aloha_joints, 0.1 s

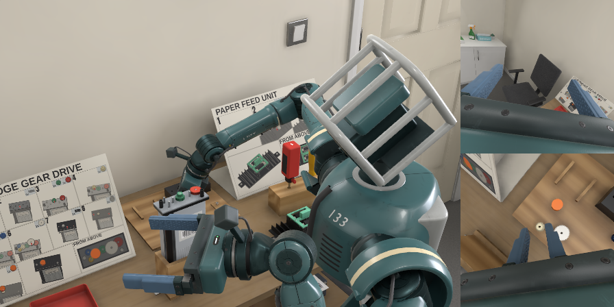R joints 92 94 -110 111 -115 49 38, 422 -488 123, 46 -9 -88, -19 -98 0, 27. L joints 69 59 -9 120 -113 77 29, 474 295 598, 95 -30 -11, -30 -95 7, 110. Torso joints 367. Base. Camera 430 1009 1184, -9 -85 -52, -99 11 0
[1.196, 1.023, -0.155, 2.092, -1.974, 1.346, 0.507, 1.00, 1.601, 1.641, -1.919, 1.941, -2.002, 0.863, 0.658, 0.25, 0.367, 0.000, 0.000, 0.000]

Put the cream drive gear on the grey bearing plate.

[1.195, 1.023, -0.155, 2.091, -1.975, 1.345, 0.507, 1.00, 1.528, 1.617, -1.972, 1.870, -1.968, 0.677, 0.488, 0.25, 0.367, 0.000, 0.000, 0.000]
